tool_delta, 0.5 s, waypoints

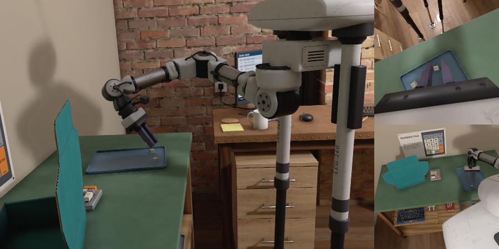R -141 396 1208, 55 83 -11, -22 2 -98, 22. Base. Camera 475, -1 27 96, 100 5 0

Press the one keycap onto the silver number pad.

R483489532502503494500 B500500500
